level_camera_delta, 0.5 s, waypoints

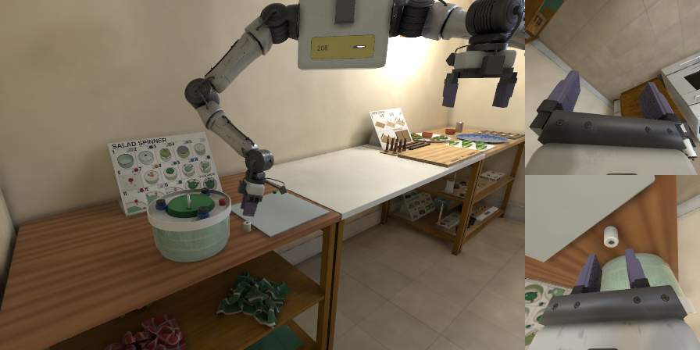R -56 415 865, -25 97 -5, 22 0 -98, 40. L 477 53 652, 0 100 0, 98 0 -18, 94. Base. Camera 498, 0 32 95, 100 1 0

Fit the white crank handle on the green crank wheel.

R497510500506502471500 L500500500 B500500500
